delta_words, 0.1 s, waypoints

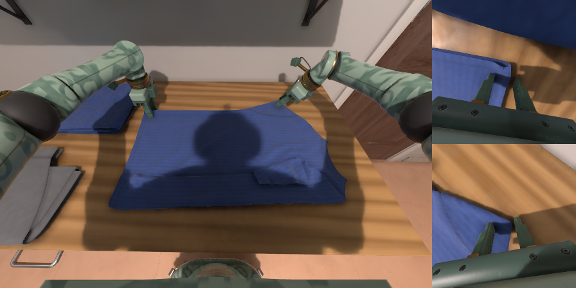R 273 429 529, -39 88 28, 58 0 81, 38. L -258 434 475, 0 100 0, 0 0 100, 37. Base. Head 0 54. Camera 1209, 0 81 58, 100 0 0

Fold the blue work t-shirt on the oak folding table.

R right 0 tipaway 0 open 1 L down 3 tipnear 1 open 3 B500500500 E500495
